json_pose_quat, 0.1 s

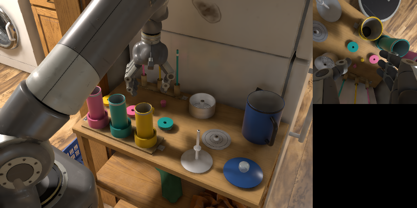R 600 131 181, -6 5 -100, -58 81 8, 76, tips 0 -51 176, 30 49 178, 0 49 178, -30 48 178. Base. Camera -95 -447 823, 61 48 -62, 60 -80 -3
{"arm": {"position": [0.600, 0.131, 0.181], "rotation": [0.021, 0.304, -0.952, -0.034], "gripper": 0.076, "thumb": [0.000, -0.051, 0.176], "index": [0.030, 0.049, 0.178], "middle": [0.000, 0.049, 0.178], "ring": [-0.030, 0.048, 0.178]}, "base": [0.000, 0.000, 0.000]}

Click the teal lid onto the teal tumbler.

{"arm": {"position": [0.618, 0.116, 0.164], "rotation": [0.006, 0.237, -0.971, -0.009], "middle": [0.000, 0.048, 0.178], "ring": [-0.030, 0.049, 0.178]}}
